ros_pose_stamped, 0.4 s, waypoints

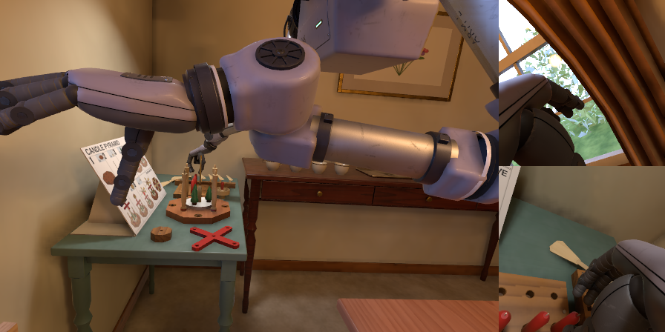R 406 -702 99, 4 -1 -100, 88 -47 4, 32, tips 15 23 124, 23 70 125, 5 70 125, -11 40 66, -27 37 59. L 388 333 342, 61 -1 -79, -77 -26 -58, 96, tips 15 12 123, 26 -105 124, 5 -106 125, -16 -106 122, -40 -102 103. Base. Camera 225 601 406, -6 -98 -20, -100 4 7
right_pose: {position: {x: 0.4063, y: -0.7021, z: 0.0991}, orientation: {x: 0.858, y: 0.514, z: 0.014, w: 0.013}}
right_gripper: {position: 0.0319}
right_thumb: {thumb_x: 0.0151, thumb_y: 0.0235, thumb_z: 0.1243}
right_index: {index_x: 0.0226, index_y: 0.0705, index_z: 0.1254}
right_middle: {middle_x: 0.0050, middle_y: 0.0703, middle_z: 0.1253}
right_ring: {ring_x: -0.0113, ring_y: 0.0400, ring_z: 0.0662}
right_little: {little_x: -0.0270, little_y: 0.0373, little_z: 0.0590}
left_pose: {position: {x: 0.3882, y: 0.3331, z: 0.3418}, orientation: {x: -0.751, y: 0.577, z: -0.259, w: 0.191}}
left_gripper: {position: 0.0960}
left_thumb: {thumb_x: 0.0150, thumb_y: 0.0120, thumb_z: 0.1231}
left_index: {index_x: 0.0259, index_y: -0.1054, index_z: 0.1244}
left_middle: {middle_x: 0.0050, middle_y: -0.1062, middle_z: 0.1253}
left_ring: {ring_x: -0.0161, ring_y: -0.1063, ring_z: 0.1217}
left_little: {little_x: -0.0397, little_y: -0.1020, little_z: 0.1032}
base: {forward: 0.0000, left: 0.0000, turn_left: 0.000}

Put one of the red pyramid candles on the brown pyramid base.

right_pose: {position: {x: 0.4072, y: -0.7103, z: 0.0727}, orientation: {x: 0.859, y: 0.512, z: 0.011, w: 0.016}}
right_gripper: {position: 0.0323}
right_thumb: {thumb_x: 0.0150, thumb_y: 0.0236, thumb_z: 0.1243}
right_index: {index_x: 0.0226, index_y: 0.0710, index_z: 0.1254}
right_middle: {middle_x: 0.0050, middle_y: 0.0707, middle_z: 0.1253}
right_little: {little_x: -0.0274, little_y: 0.0379, little_z: 0.0583}
left_pose: {position: {x: 0.3883, y: 0.3334, z: 0.3419}, orientation: {x: -0.750, y: 0.578, z: -0.259, w: 0.191}}
